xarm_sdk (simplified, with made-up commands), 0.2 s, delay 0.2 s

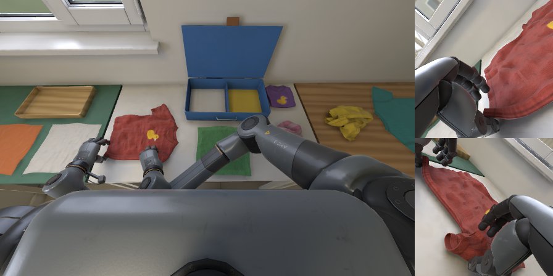R 304 245 32, 29 13 -95, 85 42 31, 46, tips 17 15 123, 26 78 124, 6 77 124, -15 76 122. L 355 472 31, 41 15 -90, -91 -1 -42, 43, tips 17 -16 124, 26 -77 125, 6 -74 125, -15 -74 121. Base. Head 0 63. Camera 113 0 626, 45 0 -89, 0 -100 0
right.set_servo_cartesian([304.1, 245.1, 31.9, 161.7, 0.4, 116.0])
right.set_gripper_position(405)
right.move_thumb(16.6, 15.3, 123.4)
right.move_index(26.4, 77.8, 124.5)
right.move_middle(5.6, 77.1, 124.4)
right.move_ring(-15.1, 75.6, 121.5)
left.set_servo_cartesian([354.7, 471.6, 31.1, -155.1, 7.8, -86.0])
left.set_gripper_position(382)
left.move_thumb(17.0, -16.0, 123.5)
left.move_index(26.3, -77.0, 124.7)
left.move_middle(5.6, -74.5, 125.1)
left.move_ring(-15.0, -74.5, 121.1)
base.move(0.0, 0.0, 0.0)
head.move(-0.1, 63.0)

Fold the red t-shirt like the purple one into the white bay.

right.set_servo_cartesian([301.1, 244.6, 32.9, 161.6, 0.4, 116.0])
right.set_gripper_position(404)
right.move_thumb(16.6, 15.4, 123.7)
right.move_index(26.4, 77.9, 124.8)
right.move_middle(5.6, 78.6, 124.3)
right.move_ring(-14.8, 77.5, 120.8)
left.set_servo_cartesian([351.2, 472.0, 32.6, -155.1, 7.7, -86.0])
left.set_gripper_position(402)
left.move_thumb(17.1, -16.1, 123.8)
left.move_index(26.0, -78.3, 124.6)
left.move_middle(5.6, -77.6, 124.3)
left.move_ring(-14.9, -77.5, 121.3)
base.move(-0.1, 0.0, 0.0)
